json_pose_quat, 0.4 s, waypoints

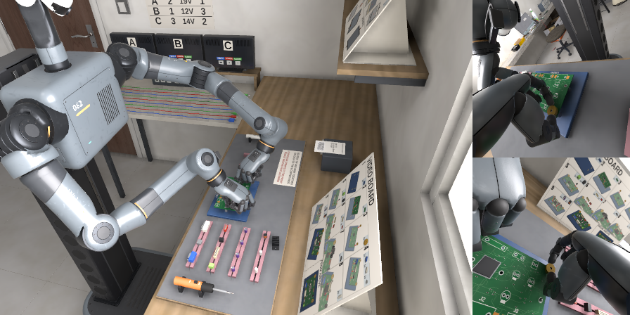R 515 36 844, 0 0 -100, 99 -14 0, 7, tips 16 30 108, 25 61 109, 6 45 64, -14 43 56. L 518 179 843, 1 0 -100, 64 77 0, 8, tips 17 -29 107, 25 -61 109, 6 -45 63, -14 -43 56. Base. Camera 752 -691 1653, -24 75 -61, 96 26 -6
{"right": {"position": [0.515, 0.036, 0.844], "rotation": [0.002, 0.755, 0.656, 0.001], "gripper": 0.007, "thumb": [0.016, 0.030, 0.108], "index": [0.025, 0.061, 0.109], "middle": [0.006, 0.045, 0.064], "ring": [-0.014, 0.043, 0.056]}, "left": {"position": [0.518, 0.179, 0.843], "rotation": [0.004, 0.337, 0.941, -0.001], "gripper": 0.008, "thumb": [0.017, -0.029, 0.107], "index": [0.025, -0.061, 0.109], "middle": [0.006, -0.045, 0.063], "ring": [-0.014, -0.043, 0.056]}, "base": [0.000, 0.000, 0.000]}

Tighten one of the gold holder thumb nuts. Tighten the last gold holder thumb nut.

{"right": {"position": [0.517, 0.037, 0.844], "rotation": [-0.001, 0.592, 0.806, -0.002], "gripper": 0.015, "thumb": [0.017, 0.024, 0.108], "index": [0.025, 0.067, 0.109], "middle": [0.006, 0.044, 0.069], "ring": [-0.014, 0.041, 0.062]}, "left": {"position": [0.519, 0.180, 0.844], "rotation": [0.004, 0.129, 0.992, -0.001], "gripper": 0.014, "thumb": [0.017, -0.025, 0.108], "index": [0.026, -0.066, 0.109], "middle": [0.006, -0.044, 0.066], "ring": [-0.014, -0.042, 0.059]}}
